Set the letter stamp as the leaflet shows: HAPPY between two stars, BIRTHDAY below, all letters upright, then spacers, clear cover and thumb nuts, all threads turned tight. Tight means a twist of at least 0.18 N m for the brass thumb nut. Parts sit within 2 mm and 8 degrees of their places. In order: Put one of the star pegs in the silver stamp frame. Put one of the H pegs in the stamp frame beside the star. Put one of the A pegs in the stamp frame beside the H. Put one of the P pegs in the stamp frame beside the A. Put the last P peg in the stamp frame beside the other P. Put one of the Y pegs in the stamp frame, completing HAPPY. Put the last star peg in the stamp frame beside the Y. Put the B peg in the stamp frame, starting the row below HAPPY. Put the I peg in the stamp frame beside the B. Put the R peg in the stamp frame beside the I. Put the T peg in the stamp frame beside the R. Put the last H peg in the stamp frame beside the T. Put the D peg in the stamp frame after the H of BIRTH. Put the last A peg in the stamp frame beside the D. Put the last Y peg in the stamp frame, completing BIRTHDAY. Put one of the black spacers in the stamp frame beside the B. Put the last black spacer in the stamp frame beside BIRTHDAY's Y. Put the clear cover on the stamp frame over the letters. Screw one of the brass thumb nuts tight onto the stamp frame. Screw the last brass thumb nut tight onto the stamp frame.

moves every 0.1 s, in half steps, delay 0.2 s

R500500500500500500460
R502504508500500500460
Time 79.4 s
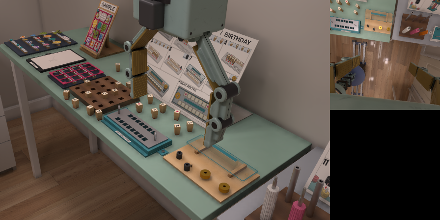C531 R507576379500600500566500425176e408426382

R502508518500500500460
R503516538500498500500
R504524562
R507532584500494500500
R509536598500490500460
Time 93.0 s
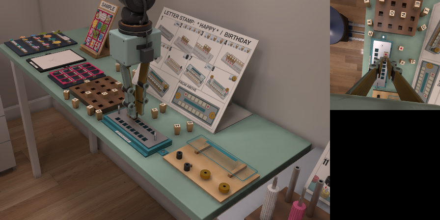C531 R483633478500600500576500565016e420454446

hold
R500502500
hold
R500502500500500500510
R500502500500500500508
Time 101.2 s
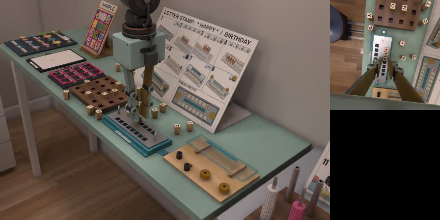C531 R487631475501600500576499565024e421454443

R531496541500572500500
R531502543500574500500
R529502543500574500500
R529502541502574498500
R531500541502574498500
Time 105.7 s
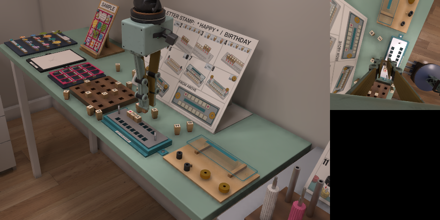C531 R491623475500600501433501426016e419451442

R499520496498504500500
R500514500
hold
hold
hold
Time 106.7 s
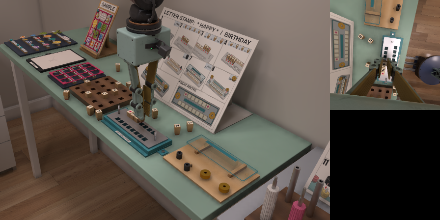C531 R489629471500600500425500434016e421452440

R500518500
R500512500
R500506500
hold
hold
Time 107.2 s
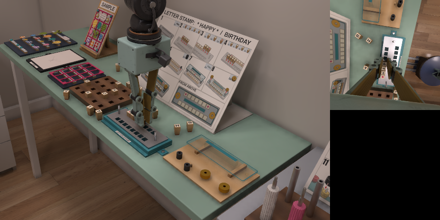C531 R490634471500600500425500434016e424456441

R500502500500500500510
R500502500500500500505
hold
hold
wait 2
R500492500
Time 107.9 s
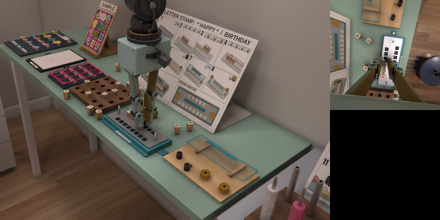C531 R490634471500600500425500434021e424457441

R500478500
R487468505500488500500
R466462513500468500500
R447470521500446500500
R437486523498428500500
R436498525498420500500
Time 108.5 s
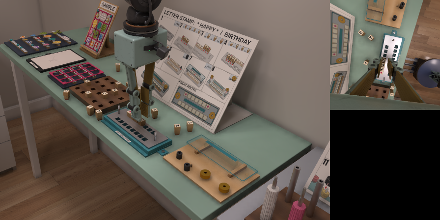C531 R486628472500600500433500426021e420451441

R434500525498418502500
R433500523500416502500
R433500523501416504500
R436500525499424504500
R438500525498434502500
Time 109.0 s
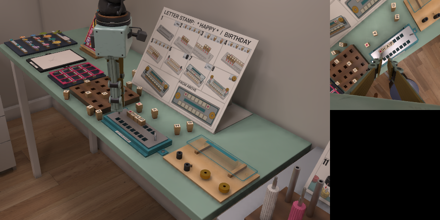C531 R468626479502600500502500400021e410443447

R447504521500452502500
R464510511500478502500
R483514505501494504500
R492514502
R498508500
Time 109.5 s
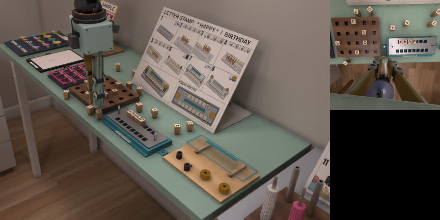C531 R453627484502600500552499415021e403440452

hold
hold
hold
hold
R502510500
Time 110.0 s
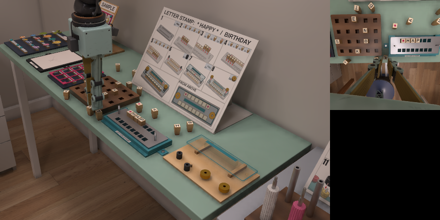C531 R452629484500600500553500415021e404442453

R502520500
R500526500
R500524500
R500520500
R500512500
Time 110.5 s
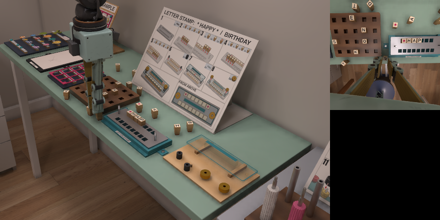C531 R452633484499600500553500415021e406444454

R500504500
hold
hold
hold
R500500500500500500492
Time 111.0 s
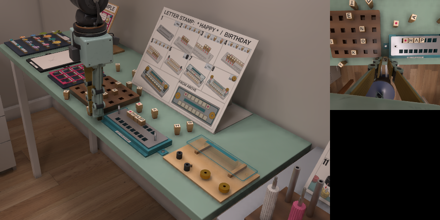C531 R452636484500600500553500415021e408446455

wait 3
R500500500500500500495
hold
R500494500
R500482500
R502462500500496500500
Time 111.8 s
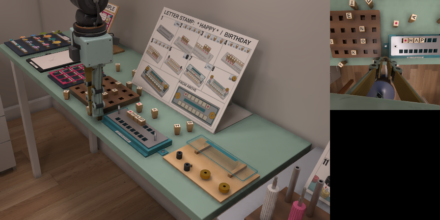C531 R452636484500600500553500415016e408446455

R509440496500488500500
R522440489500470500500
R541458482498448500500
R555482477498434502500
R557494477498428500500
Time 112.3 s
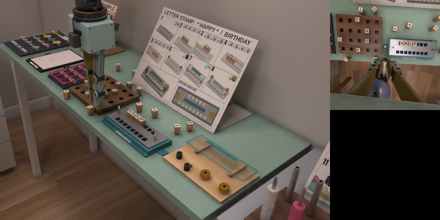C531 R454624483501600501563500422016e403439450

R555500477500428498500
R555502477500428498500
R556502475500428498500
R555500477502428498500
R555500477502428498500
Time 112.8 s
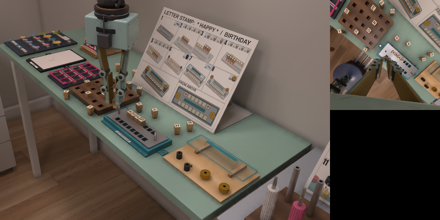C531 R469622477499600500598501479016e409442444

R556500475500426498500
R556502475499428496500
R554506475499442496500
R549510480500456498500
R532520486500474498500
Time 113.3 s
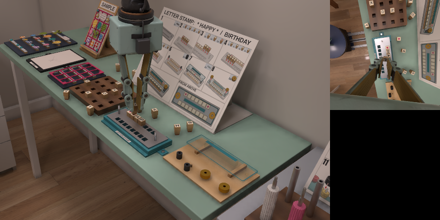C531 R485622470499600500588501548016e417447439

R515524493
R504518499
R500512502500500498500
hold
hold
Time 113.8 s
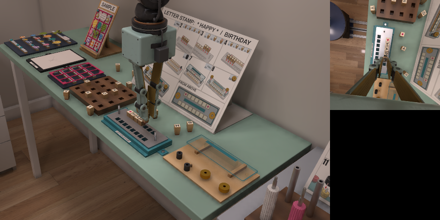C531 R493626467500600500576500565016e422452437

hold
hold
R500512500
R500524500
R500530500
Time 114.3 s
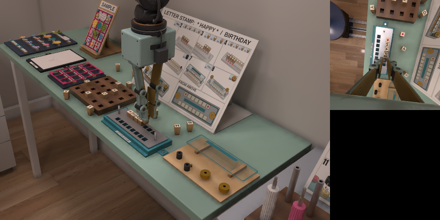C531 R493627467500600500576500566016e422453438

R500526500
R500518500
R500512500
R500504500
R500502500
